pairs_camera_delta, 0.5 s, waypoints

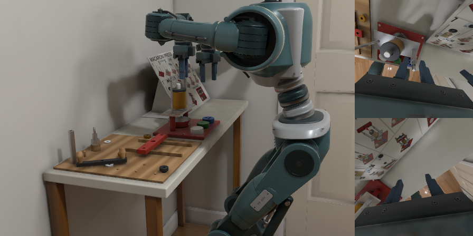R 140 -177 1811, 3 96 26, 76 -19 62, 59. L 26 -170 1604, 3 97 26, 32 -26 91, 29. Base. Camera 455, -3 -97 -26

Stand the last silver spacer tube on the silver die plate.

R: position x=+0 y=+0 z=+0 | L: position x=-76 y=-8 z=-9 rotation rx=-0.1 ry=+0.0 rz=+0.0 grip=+8 | base forward=+0 left=+0 turn_left=+0.0
